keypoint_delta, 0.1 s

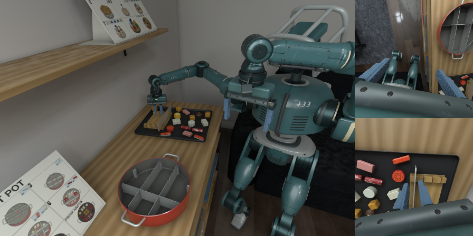R -149 591 1041, 0 100 0, -100 0 -1, 22. L 186 323 497, 0 100 0, -78 0 62, 110. Base. Camera 725, -3 52 85, 100 6 0

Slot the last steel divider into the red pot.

R501499553500500496500500505 L500500500 B500500500
